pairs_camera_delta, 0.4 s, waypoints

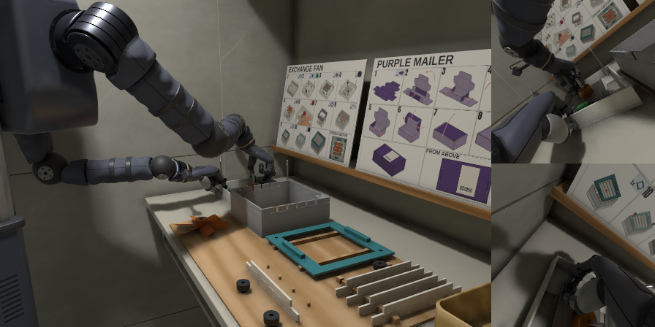R 49 61 1322, -6 98 20, 96 0 26, 18, tips 15 30 124, 24 62 125, 7 63 126, -10 40 60, -21 39 54. L -83 98 1250, 44 77 46, -67 62 -39, 0, tips 13 -51 119, 16 -62 124, 7 -45 63, -10 -43 56, -22 -42 51. Base. Camera 1189, -3 -98 -22

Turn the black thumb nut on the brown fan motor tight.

R: position x=+2 y=+1 z=+1 rotation rx=-0.4 ry=-1.3 rz=-0.2 grip=+8 thumb thumb_x=+1 thumb_y=-5 thumb_z=+0 index index_x=-1 index_y=+5 index_z=+0 middle middle_x=-1 middle_y=+3 middle_z=+0 ring ring_x=+0 ring_y=+0 ring_z=+2 little little_x=+0 little_y=+0 little_z=+1 | L: position x=+1 y=+9 z=+4 rotation rx=-0.4 ry=-0.2 rz=+0.8 thumb thumb_x=+13 thumb_y=-29 thumb_z=-20 index index_x=+15 index_y=+53 index_z=-42 middle middle_x=+0 middle_y=+0 middle_z=+0 ring ring_x=+0 ring_y=+0 ring_z=+0 little little_x=+0 little_y=+0 little_z=+0 | base forward=+0 left=+0 turn_left=+0.0
